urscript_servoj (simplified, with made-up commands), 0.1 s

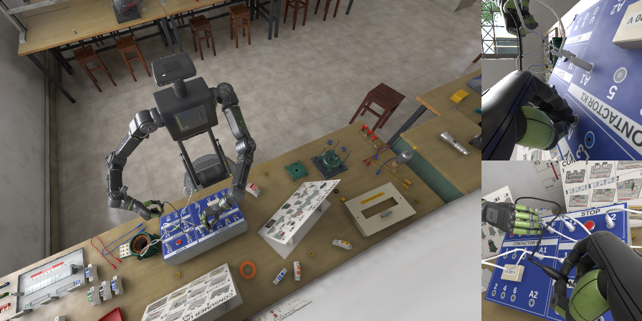R joints -4 53 15 103 108 -61 13, 434 -306 973, -2 87 -50, 100 4 4, 0, tips 18 36 106, 19 56 107, 6 45 63, -10 43 56, -22 42 51. L joints 65 0 -51 51 91 -59 -111, 614 -131 944, 56 -45 -70, 57 82 -8, 0, tips 12 -42 122, 22 -60 127, 4 -51 124, -13 -47 122, -28 -49 109. Torso joints 412. Base. Camera 942 -69 2018, -48 18 -86, 43 90 -4
right: servoj([-0.0620, 0.9315, 0.2624, 1.8013, 1.8820, -1.0673, 0.2343])
right: rq_move(255)
right: set_thumb([0.018, 0.036, 0.106])
right: set_index([0.019, 0.056, 0.107])
right: set_middle([0.006, 0.045, 0.063])
right: set_ring([-0.010, 0.043, 0.056])
right: set_little([-0.022, 0.042, 0.051])
left: servoj([1.1348, 0.0052, -0.8976, 0.8846, 1.5962, -1.0351, -1.9323])
left: rq_move(255)
left: set_thumb([0.012, -0.042, 0.122])
left: set_index([0.022, -0.060, 0.127])
left: set_middle([0.004, -0.051, 0.124])
left: set_ring([-0.013, -0.047, 0.122])
left: set_little([-0.028, -0.049, 0.109])
set_torso([0.412])
set_base([0.000, 0.000, 0.0000])

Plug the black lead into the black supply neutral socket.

right: servoj([-0.0673, 0.9321, 0.2676, 1.8063, 1.8823, -1.0668, 0.2357])
right: set_thumb([0.018, 0.046, 0.101])
right: set_index([0.021, 0.047, 0.102])
right: set_middle([0.006, 0.044, 0.064])
right: set_little([-0.021, 0.042, 0.051])
left: servoj([1.1329, 0.0128, -0.9010, 0.9087, 1.5893, -1.0332, -1.9133])
left: set_thumb([0.017, -0.058, 0.117])
left: set_index([0.020, -0.042, 0.121])
left: set_middle([0.004, -0.047, 0.122])
set_base([0.000, 0.000, -0.0002])
